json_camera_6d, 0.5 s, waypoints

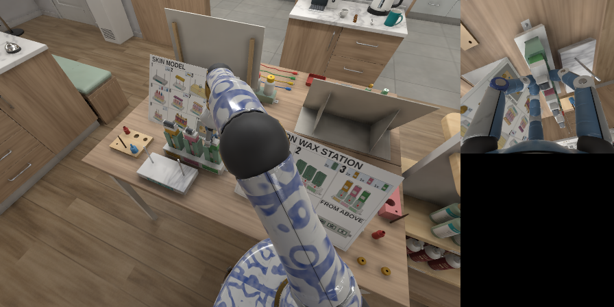R -68 -59 745, -16 57 81, -95 13 -28, 14, tips 0 -10 142, 24 15 145, -6 -2 144. Base. Camera 733, 0 -58 -81
{"arm": {"position": [-0.068, -0.059, 0.745], "rotation": [0.269, 0.814, -0.515, -0.950, 0.135, -0.283], "gripper": 0.014, "thumb": [0.000, -0.010, 0.142], "index": [0.024, 0.015, 0.145], "middle": [-0.006, -0.002, 0.144]}, "base": [0.000, 0.000, 0.000]}

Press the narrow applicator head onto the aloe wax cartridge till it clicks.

{"arm": {"position": [-0.070, -0.057, 0.748], "rotation": [0.320, 0.801, -0.506, -0.933, 0.176, -0.313], "gripper": 0.000, "thumb": [0.000, 0.003, 0.135], "index": [-0.004, -0.003, 0.130], "middle": [0.021, -0.012, 0.124]}, "base": [0.000, 0.000, 0.000]}
